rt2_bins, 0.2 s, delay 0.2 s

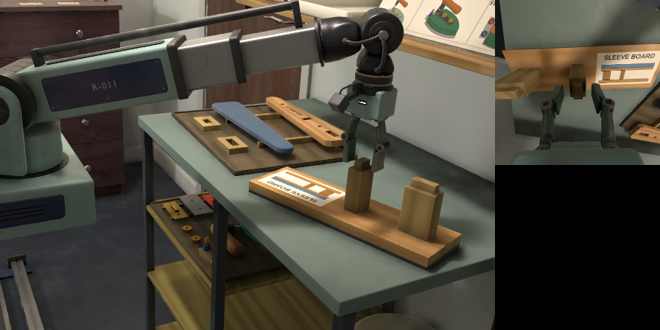R 585 -340 127, 0 0 -100, -32 95 0, 49. Base. Camera -73 -1108 506, 45 81 -38, 89 -46 5

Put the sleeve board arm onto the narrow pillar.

0 129 150 130 122 138 150 16 128 128 128
